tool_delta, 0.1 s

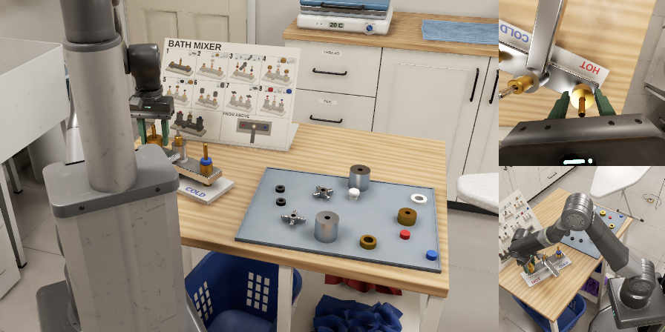R -255 649 1238, 0 100 0, -99 0 13, 48. Base. Camera 737, 0 51 86, 100 0 0

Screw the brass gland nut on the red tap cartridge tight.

R500501500500500501486 B500500500
